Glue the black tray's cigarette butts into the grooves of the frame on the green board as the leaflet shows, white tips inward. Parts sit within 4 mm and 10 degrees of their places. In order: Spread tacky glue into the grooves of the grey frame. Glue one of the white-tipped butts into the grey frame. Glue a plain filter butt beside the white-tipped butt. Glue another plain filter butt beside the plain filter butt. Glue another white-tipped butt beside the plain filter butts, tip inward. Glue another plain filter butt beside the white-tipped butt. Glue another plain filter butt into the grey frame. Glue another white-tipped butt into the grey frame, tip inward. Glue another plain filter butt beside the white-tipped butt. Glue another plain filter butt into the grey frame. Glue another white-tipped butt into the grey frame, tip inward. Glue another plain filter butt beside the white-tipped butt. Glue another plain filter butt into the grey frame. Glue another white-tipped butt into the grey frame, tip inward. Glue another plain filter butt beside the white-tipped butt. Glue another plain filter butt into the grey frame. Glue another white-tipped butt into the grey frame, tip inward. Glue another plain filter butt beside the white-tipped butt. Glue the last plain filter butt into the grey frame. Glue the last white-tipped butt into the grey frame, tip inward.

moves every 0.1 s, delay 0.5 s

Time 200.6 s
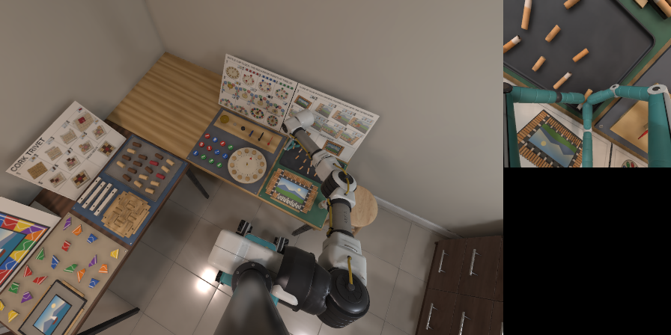C569 R558794395499600500407500536004t500489667i506504668m495504668e577696308

R497495493501501500500
R494491484501501501500
R488486467502501503500e544508476
R484483451502502505500
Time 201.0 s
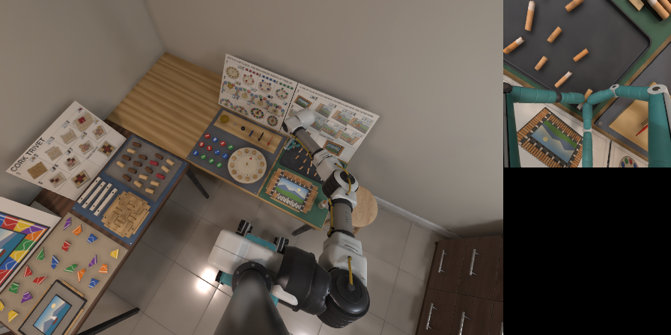C569 R558792395499600499407500535004t500489667i506504668m495504668e578696308

R479485437503503507500
R476487429503504507500
R473491425503504508500
R472493424503504508500
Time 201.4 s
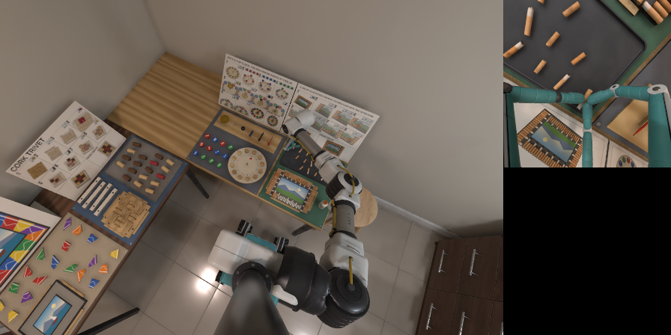C569 R557791394499600500407499536004t500489667i506504668m495504668e581697306

R471496423502503508500
R471498424502503508500e529516447
R473501427502503508500e524514449
R475505432502503508500e520514450
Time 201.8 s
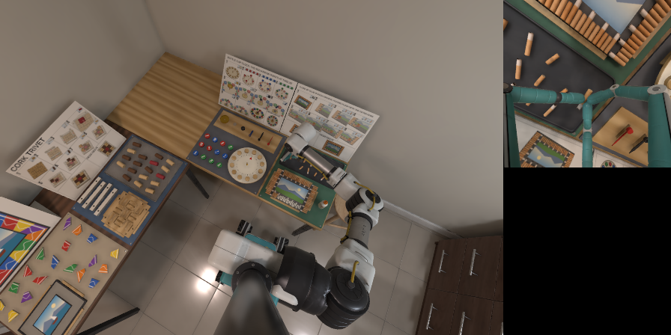C569 R550786373492600505408491539004t500489667i506504668m495504668e599702293

R478511442502503507500e513514455
R481517453502503505500
R486522466501502504500
R490524477
